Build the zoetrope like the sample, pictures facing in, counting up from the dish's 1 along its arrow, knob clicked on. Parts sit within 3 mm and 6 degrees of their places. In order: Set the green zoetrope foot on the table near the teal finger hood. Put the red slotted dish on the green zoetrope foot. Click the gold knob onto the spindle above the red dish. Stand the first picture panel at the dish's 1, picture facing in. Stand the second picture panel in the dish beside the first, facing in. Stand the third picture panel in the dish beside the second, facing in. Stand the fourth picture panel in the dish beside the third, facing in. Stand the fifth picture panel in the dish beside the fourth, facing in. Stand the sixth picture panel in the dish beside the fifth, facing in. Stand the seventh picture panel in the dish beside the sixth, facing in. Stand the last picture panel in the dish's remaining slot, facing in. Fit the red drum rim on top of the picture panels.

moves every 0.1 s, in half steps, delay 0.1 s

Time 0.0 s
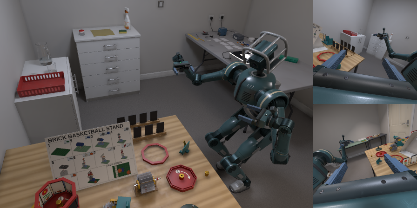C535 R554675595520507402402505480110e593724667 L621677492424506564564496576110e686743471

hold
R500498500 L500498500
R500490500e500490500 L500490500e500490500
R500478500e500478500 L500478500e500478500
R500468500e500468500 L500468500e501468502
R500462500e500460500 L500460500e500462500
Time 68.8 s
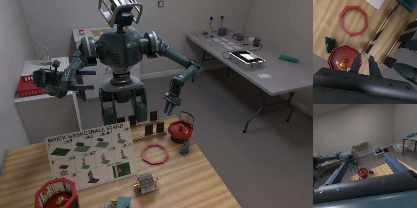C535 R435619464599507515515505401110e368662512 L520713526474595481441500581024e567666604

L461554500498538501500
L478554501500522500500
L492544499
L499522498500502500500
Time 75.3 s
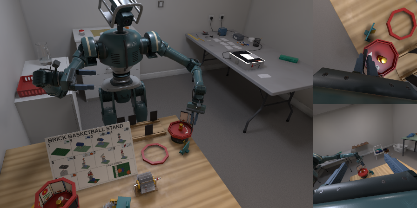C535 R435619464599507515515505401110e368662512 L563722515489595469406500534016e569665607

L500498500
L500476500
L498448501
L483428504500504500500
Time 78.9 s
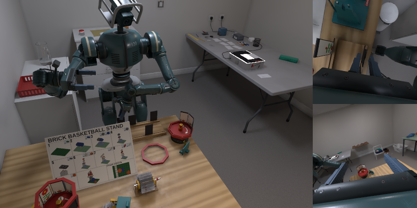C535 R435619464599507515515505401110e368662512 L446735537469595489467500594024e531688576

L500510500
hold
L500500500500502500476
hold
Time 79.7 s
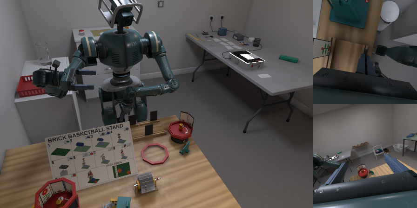C535 R435619464599507515515505401110e368662512 L446737537469595489468500595002e531688576

hold
hold
L500470500
L502438499
L503410498
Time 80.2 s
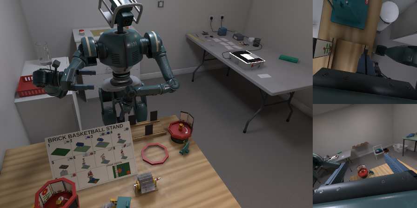C535 R435619464599507515515505401110e368662512 L446733537469594489468500595002e531688576

L510400498
L531402493
L557418484500498500500
L582446477
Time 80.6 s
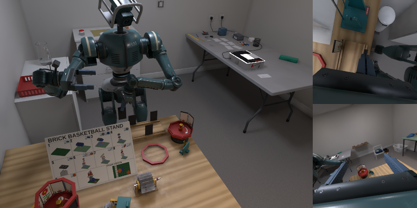C535 R434619464599507515515505401110e368662512 L452710535469594489467500594002e537678570

L597472471500498500500
L606490470500498500500
L607498468500496500500
L606502467
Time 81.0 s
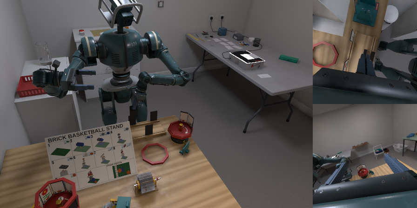C535 R435619464599507515515505401110e368662512 L471707529469594489465500594002e547674576

L606502467499498498500
L605500468499498498500
L606500467500496500500
L606502467500496500500
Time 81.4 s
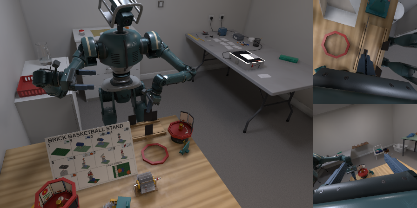C535 R435619464599507515515505401110e368662512 L494707522469594488463500593002e558669585

L605502468
L607500468499496498500
L606500467
L606500467
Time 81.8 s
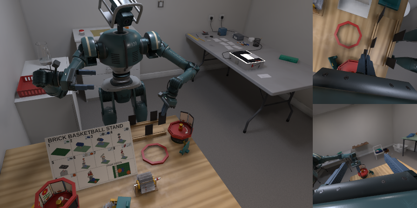C535 R435619464599507515515505401110e368662512 L517707515469594487461500592002e563665591

L606500467500496500500
L606500467
L603504469
L594516473499498498500
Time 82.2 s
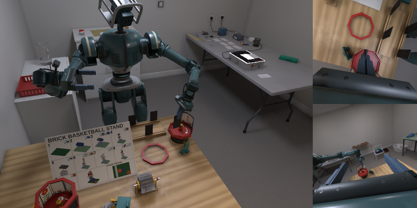C535 R435619464599507515515505401110e368662512 L542707508469594487459499591002e565661590

L575530479499496498500
L546542489
L516546498
L502534503
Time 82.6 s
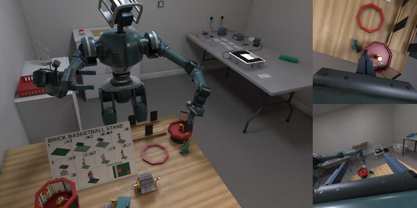C535 R435619464599507515515505401110e368662512 L553713505469594486458500591002e564661588

hold
L500500500
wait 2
L500500500
L500502500
L500504500
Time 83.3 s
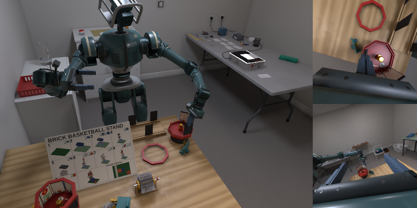C535 R435619464599507515515505401110e368662512 L553716505470594486458500591002e563662588

L500508500
L500510500
L500512500
L502512499
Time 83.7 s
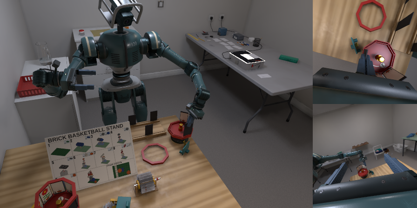C535 R435619464599507515515505401110e368662512 L553718505470594486458500591002e563663588

L500512500
L500510500
L500512500
L500516500
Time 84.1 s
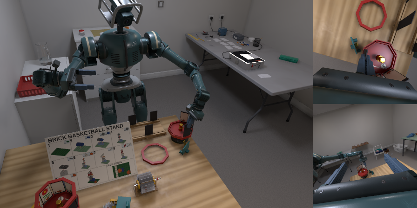C535 R435619464599507515515505401110e368662512 L553719505470594486458500591002e562664588

L500518500
L502502499500500500500
hold
hold
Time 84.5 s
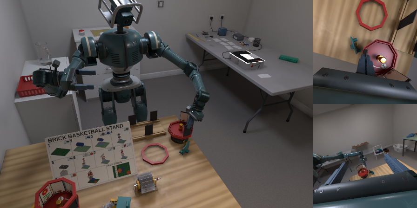C535 R435619463599507515515505401110e368662512 L553720505469594486458500591002e562664588

hold
hold
hold
hold
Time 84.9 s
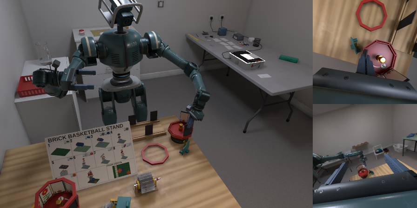C535 R435619464599507515515505401110e368662512 L553720505469594486458500591002e562664588

L500500500
L500504500
L500508500
L500510500
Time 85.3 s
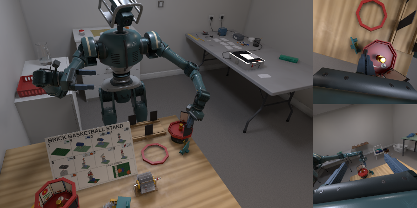C535 R435619464599507515515505401110e368662512 L553720505469594486458500591002e562664588

L498510501
hold
hold
hold
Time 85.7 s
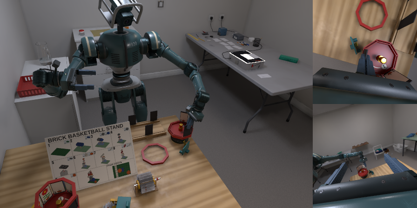C535 R435619464599507515515505401110e368662512 L553722505470594485458500591002e562664588

hold
hold
hold
hold
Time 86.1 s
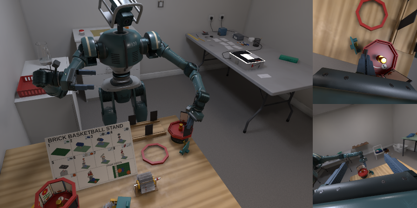C535 R435619464599507515515505401110e368662512 L553722505470594485458500591002e562664588

hold
hold
hold
hold
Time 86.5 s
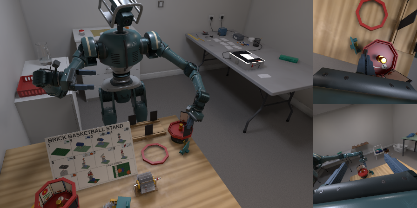C535 R435619464599507515515505401110e368662512 L553722505470594485458500591002e562664588

hold
hold
hold
L500500500500500500522
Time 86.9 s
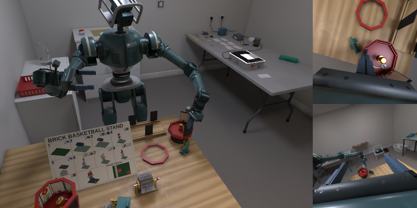C535 R435619464599507515515505401110e368662512 L553722505470594485458500591002e562664588

hold
hold
hold
L500498500
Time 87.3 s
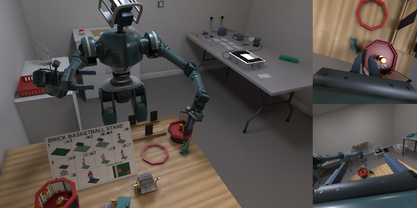C535 R435619464599507515515505401110e368662512 L553722505470594485458500591024e562664588

L500478500
L500448500
L486426500
L461420500502500499500
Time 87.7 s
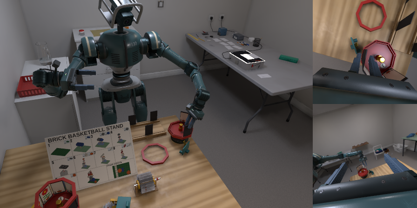C535 R435619464599507515515505401110e368662512 L553715505470594485457501591024e564661589

L430444501502502499500
L403480502503504498500
L391506501503504498500
L388512501500504497500
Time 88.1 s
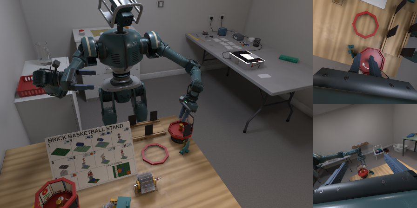C535 R435619464599507515515505401110e368662512 L537705505471595487459500591024e563661586

L388514501500504497500
L389514502
L389514502502504499500
L389514502502504499500
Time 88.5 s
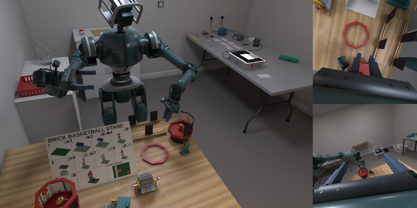C535 R435619464599507516515505401110e368662512 L516708506473595488461500592024e559664582

L388512501502504499500
L390512499502504496500
L388512501
L388514501500502497500
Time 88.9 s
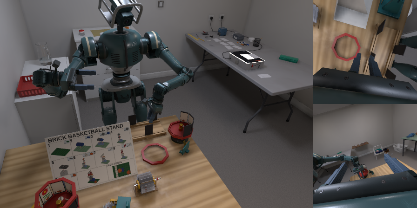C535 R435619464599507515515505401110e368662512 L489711506475596490464500593024e546668570

L388514501502504499500
L391514501502504499500
L405528501502502499500
L422546501502502499500e439526482
